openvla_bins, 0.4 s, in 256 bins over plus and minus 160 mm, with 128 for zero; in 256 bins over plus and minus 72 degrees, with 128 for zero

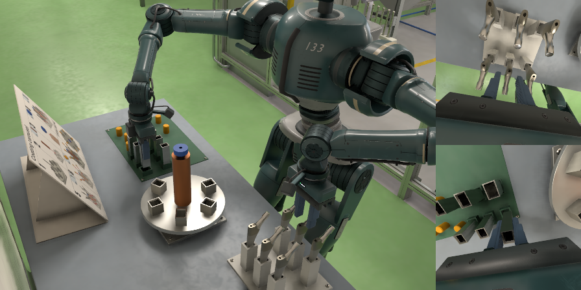R -225 24 1378, -1 82 57, 44 52 -73, 19. L 202 167 1035, -1 82 57, -51 -49 70, 33. Base. Camera 895, 1 -82 -57

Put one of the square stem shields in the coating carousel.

141 125 90 128 150 144 0 128 128 128 128 128 128 76 128 128 128
